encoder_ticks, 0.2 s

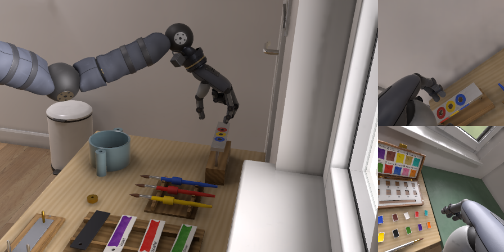R joints 103 9 -94 115 -114 93 -74, 437 61 1019, 0 0 -100, 100 0 0, 96, tips 15 -12 123, 21 106 124, 4 106 125, -13 107 122, -28 104 102. L joints -23 54 78 66 49 -78 -21, 196 840 917, 0 0 -100, -72 -69 0, 48, tips 15 -15 124, 24 -78 125, 7 -78 125, -10 -41 66, -21 -39 60. Torso joints 672. Base. Camera 1062 119 1411, -73 54 -42, 58 82 4
3225,2151,981,3353,748,3106,1203,96,15,-12,123,21,106,124,4,106,125,-13,107,122,-28,104,102,1789,2666,2938,2804,2606,1161,1804,48,15,-15,124,24,-78,125,7,-78,125,-10,-41,66,-21,-39,60,672,0,0,2048

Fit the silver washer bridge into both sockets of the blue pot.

3225,2151,981,3352,748,3106,1203,96,15,-12,123,21,106,124,4,106,125,-13,107,122,-28,104,102,1807,2684,2912,2760,2604,1187,1800,48,15,-15,124,24,-79,125,7,-78,125,-10,-41,66,-21,-39,60,672,0,0,2048
